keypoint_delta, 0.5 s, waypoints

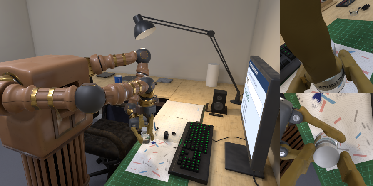R 28 446 792, 0 100 0, 60 0 -80, 38. L 29 495 785, 37 32 -87, -92 0 -39, 41. Camera 1350, 0 33 94, 100 0 0

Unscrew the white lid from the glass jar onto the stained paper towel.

R504490497508499492489500509 L503500514511501505490501496
